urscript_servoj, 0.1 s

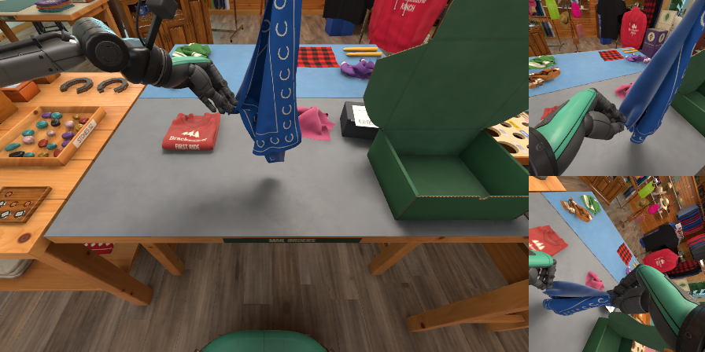R joints 128 14 -85 72 78 -98 44, 555 -25 451, 2 -26 -97, 100 9 -1, 0, tips 15 42 125, 19 52 126, 4 49 125, -13 47 122, -28 49 109. L joints 101 57 -92 107 90 -39 57, 547 72 245, -8 -63 -77, -99 13 0, 0, tips 13 -38 125, 25 -47 125, 3 -50 126, -13 -47 122, -27 -49 109. Torso joints 250. Base. Head 0 43. Camera 133 0 499, 65 0 -76, 0 -100 0
servoj([2.2297, 0.2392, -1.4872, 1.2538, 1.3554, -1.7083, 0.7700]) # right
rq_move(255) # right
set_thumb([0.015, 0.042, 0.125]) # right
set_index([0.019, 0.052, 0.126]) # right
set_middle([0.004, 0.049, 0.125]) # right
set_ring([-0.013, 0.047, 0.122]) # right
set_little([-0.028, 0.049, 0.109]) # right
servoj([1.7608, 0.9990, -1.6079, 1.8657, 1.5725, -0.6747, 0.9899]) # left
rq_move(255) # left
set_thumb([0.013, -0.038, 0.125]) # left
set_index([0.025, -0.047, 0.125]) # left
set_middle([0.003, -0.050, 0.126]) # left
set_ring([-0.013, -0.047, 0.122]) # left
set_little([-0.027, -0.049, 0.109]) # left
set_torso([0.250])
set_base([0.000, 0.000, 0.0000])
set_head([-0.0011, 0.7492])

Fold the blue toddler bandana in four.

servoj([2.2325, 0.2329, -1.4886, 1.2491, 1.3546, -1.7125, 0.7673]) # right
set_thumb([0.017, 0.063, 0.116]) # right
set_index([0.019, 0.038, 0.120]) # right
set_middle([0.005, 0.044, 0.122]) # right
servoj([1.7558, 0.9994, -1.6076, 1.8708, 1.5687, -0.6656, 0.9946]) # left
set_thumb([0.017, -0.063, 0.115]) # left
set_index([0.019, -0.037, 0.120]) # left
set_middle([0.004, -0.042, 0.122]) # left
